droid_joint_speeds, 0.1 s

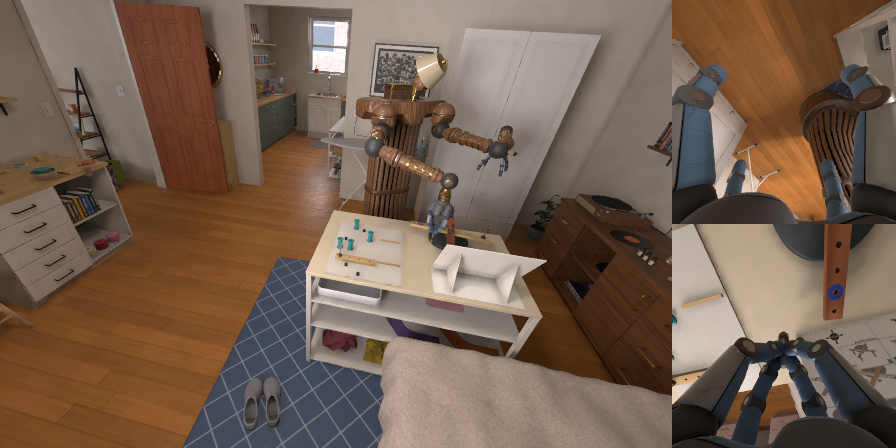R joints 40 94 -103 84 96 -78 46, 745 -252 1001, 0 0 -100, 100 -6 0, 2, tips 0 -12 178, 11 0 178, 0 10 178, -11 -1 178. L joints 6 86 85 126 -90 -95 30, 251 664 1080, 0 0 -100, 95 -31 0, 195, tips 0 110 179, 110 0 179, 0 -110 179, -110 0 179. Torso joints 360. Base. Camera 1699 -1247 1790, -78 34 -53, 37 93 6

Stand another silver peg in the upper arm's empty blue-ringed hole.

[-0.43, -0.06, 0.02, -0.29, 0.00, -0.03, 0.15, 1.00, 0.000, 0.000, 0.000, 0.000, 0.000, 0.000, 0.000, 0.000, 0.000, 0.000, 0.000, 0.000, 0.00, -0.02, 0.04, 0.00, 0.04, 0.02, 0.00, 0.00, 0.000, 0.000, 0.000, 0.000, 0.000, 0.000, 0.000, 0.000, 0.000, 0.000, 0.000, 0.000, 0.019, 0.000, 0.000, 0.00]
